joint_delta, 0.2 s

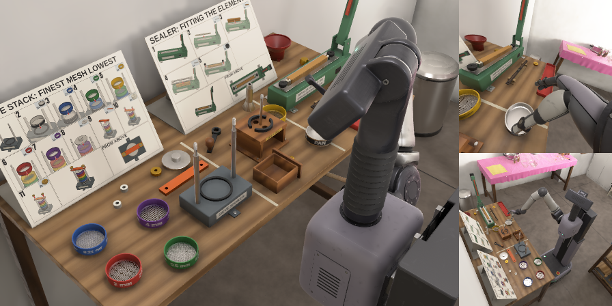R joints 157 28 -35 117 46 28 13, 414 -509 118, 54 -9 -84, -16 -99 0, 81, tips 13 -11 103, 20 89 104, 5 90 105, -9 34 56. Torso joints 701. Base. Camera -202 637 1054, 49 -58 -65, -76 -65 1

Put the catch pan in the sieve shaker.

R476553520493454543524500t500500500i500500500m500500500r500500501 B500500500
